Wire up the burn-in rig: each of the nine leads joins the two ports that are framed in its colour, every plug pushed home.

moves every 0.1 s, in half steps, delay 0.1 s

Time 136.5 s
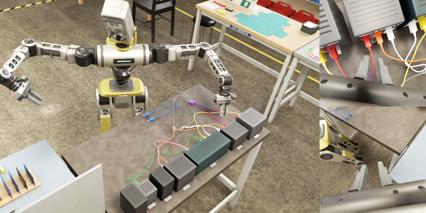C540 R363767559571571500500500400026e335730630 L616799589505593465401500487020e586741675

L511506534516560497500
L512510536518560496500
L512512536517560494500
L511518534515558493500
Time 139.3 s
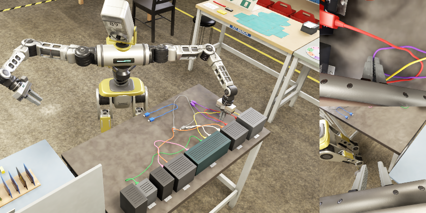C540 R363767559571571500500500400026e335729630 L620822603493599492427500569003e590738665

hold
hold
L502476499
L500452500
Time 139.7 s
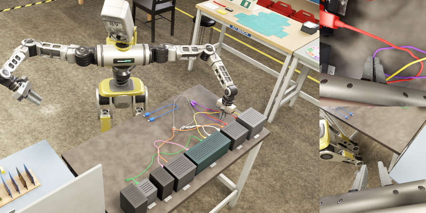C540 R363767559571571500500500400026e335729630 L620821603493599492428500569003e590738665

L498432501
L499424503
L501422502
L500422500e496506512
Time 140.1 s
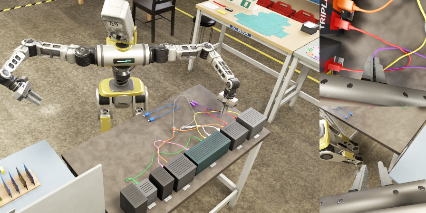C540 R363767559571571500500500400026e335729630 L620804603493599492428501569003e588738670

L498422501e496510508
L499422503
L498422501
L498424501
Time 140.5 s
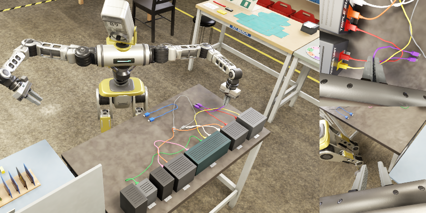C540 R363766559571571500500500400026e335729630 L619790604493599492427501569003e588740671

L500422500
L501422502
L500422500
L498424501
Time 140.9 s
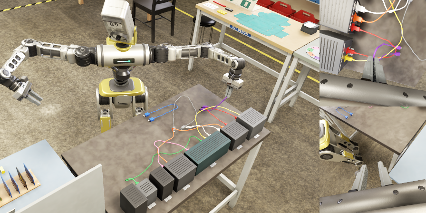C540 R363767559571571500500500400026e335729630 L619773604493599492427500569003e589738669

L498430501
L501440502
Re502500499 L500446500e505482484
Re502500499 L500456500e502472493
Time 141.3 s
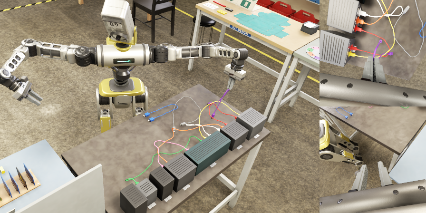C540 R363767559571571500500500400026e335729630 L619759604493599492427500569003e590736665

Re502500499 L498466501e499468498
L500470500
L500478500
hold
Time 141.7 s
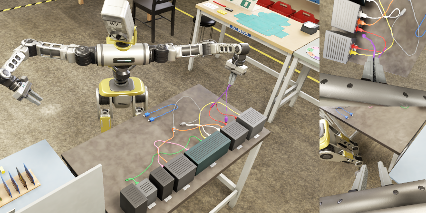C540 R363767559571571500500500400026e335729630 L619751604493599492427500569003e590731664

Re502500499 Le497490505
hold
hold
hold
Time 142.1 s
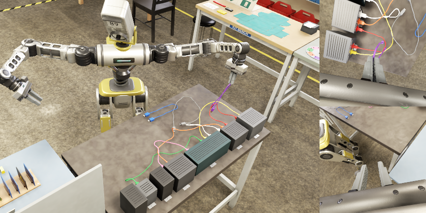C540 R363767559571571500500500400026e335729630 L619751604493599492428500569003e590729664

hold
hold
hold
hold
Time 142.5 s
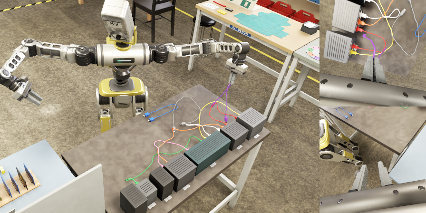C540 R363767559571571500500500400026e335729630 L619751604493599492427500569003e590729664

hold
hold
hold
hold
